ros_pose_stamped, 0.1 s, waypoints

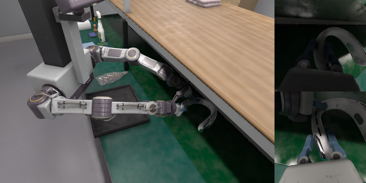R 618 85 84, 56 67 -49, 82 -54 21, 36. L 695 182 85, 82 6 -56, 21 -96 21, 22. Base. Camera 566 -588 757, -21 72 -66, 96 28 0
right_pose: {position: {x: 0.6178, y: 0.0855, z: 0.0842}, orientation: {x: -0.733, y: -0.454, z: -0.481, w: 0.157}}
right_gripper: {position: 0.0358}
left_pose: {position: {x: 0.6953, y: 0.1818, z: 0.0854}, orientation: {x: 0.872, y: 0.144, z: 0.466, w: 0.043}}
left_gripper: {position: 0.0221}
base: {forward: 0.0000, left: 0.0000, turn_left: 0.000}

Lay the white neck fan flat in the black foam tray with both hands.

right_pose: {position: {x: 0.6193, y: 0.0849, z: 0.1047}, orientation: {x: -0.737, y: -0.447, z: -0.484, w: 0.152}}
right_gripper: {position: 0.0268}
left_pose: {position: {x: 0.6943, y: 0.1826, z: 0.1055}, orientation: {x: 0.872, y: 0.144, z: 0.466, w: 0.044}}
left_gripper: {position: 0.0000}
base: {forward: 0.0000, left: 0.0001, turn_left: 0.000}
